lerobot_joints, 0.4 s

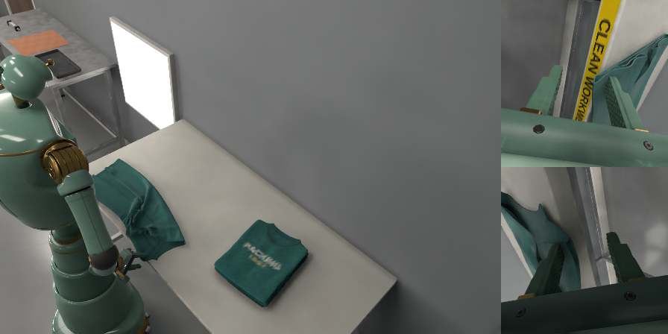R joints -8 42 -78 80 -52 -65 60, 172 -275 -7, 77 0 -64, -64 -1 -77, 51. L joints -17 40 -64 80 -62 -57 56, 170 286 -7, 77 0 -63, 63 -1 77, 50. Torso joints 539. Base. Camera -231 -1263 1496, 53 50 -68, 72 -69 5
{"right_j1.pos": -8.3, "right_j2.pos": 41.6, "right_j3.pos": -77.8, "right_j4.pos": 80.2, "right_j5.pos": -52.2, "right_j6.pos": -65.3, "right_j7.pos": 59.7, "right_grip.pos": 46, "left_j1.pos": -16.9, "left_j2.pos": 40.5, "left_j3.pos": -63.8, "left_j4.pos": 80.0, "left_j5.pos": -62.0, "left_j6.pos": -56.7, "left_j7.pos": 56.1, "left_grip.pos": 46, "t1.pos": 538.7, "forward.pos": 0.0, "left.pos": 0.0, "turn_left.pos": 0.0}

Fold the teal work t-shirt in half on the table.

{"right_j1.pos": -8.3, "right_j2.pos": 41.8, "right_j3.pos": -77.8, "right_j4.pos": 80.6, "right_j5.pos": -51.9, "right_j6.pos": -65.2, "right_j7.pos": 59.4, "right_grip.pos": 39, "left_j1.pos": -17.1, "left_j2.pos": 40.6, "left_j3.pos": -63.4, "left_j4.pos": 80.7, "left_j5.pos": -61.1, "left_j6.pos": -56.9, "left_j7.pos": 55.4, "left_grip.pos": 38, "t1.pos": 538.8, "forward.pos": -0.2, "left.pos": 0.0, "turn_left.pos": 0.0}
